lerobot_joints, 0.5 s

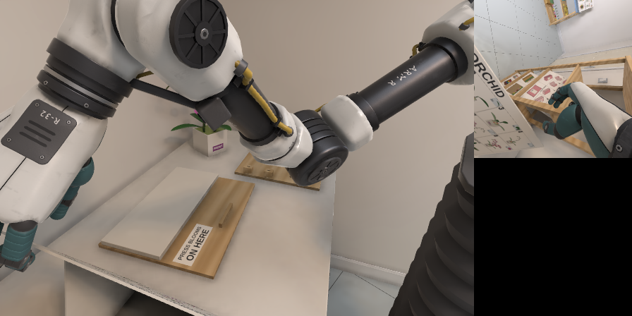R joints 39 33 93 24 -93 -43, 554 -481 1147, 11 -53 -84, 87 45 -18, 36, tips 15 21 125, 24 72 126, 6 73 125, -10 40 66, -22 39 60. Torso joints 456. Base. Camera 584 -206 1333, -69 -56 -46, -64 77 2
{"j1.pos": 38.9, "j2.pos": 33.1, "j3.pos": 92.6, "j4.pos": 24.5, "j5.pos": -93.1, "j6.pos": -42.7, "grip.pos": 38, "thumb_x.pos": 15.2, "thumb_y.pos": 21.3, "thumb_z.pos": 124.6, "index_x.pos": 23.6, "index_y.pos": 72.3, "index_z.pos": 125.7, "middle_x.pos": 6.2, "middle_y.pos": 72.6, "middle_z.pos": 125.3, "ring_x.pos": -10.1, "ring_y.pos": 39.8, "ring_z.pos": 66.5, "little_x.pos": -21.7, "little_y.pos": 38.9, "little_z.pos": 59.7, "t1.pos": 455.8, "forward.pos": 0.0, "left.pos": 0.0, "turn_left.pos": 0.0}

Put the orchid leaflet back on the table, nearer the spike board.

{"j1.pos": 49.8, "j2.pos": 27.9, "j3.pos": 77.5, "j4.pos": 20.6, "j5.pos": -107.1, "j6.pos": -36.9, "grip.pos": 32, "thumb_x.pos": 15.2, "thumb_y.pos": 24.0, "thumb_z.pos": 124.6, "index_x.pos": 23.6, "index_y.pos": 70.1, "index_z.pos": 124.7, "middle_x.pos": 6.2, "middle_y.pos": 69.3, "middle_z.pos": 125.3, "ring_x.pos": -10.1, "ring_y.pos": 40.7, "ring_z.pos": 66.3, "little_x.pos": -20.7, "little_y.pos": 38.9, "little_z.pos": 59.7, "t1.pos": 455.8, "forward.pos": -0.1, "left.pos": -0.1, "turn_left.pos": 0.0}
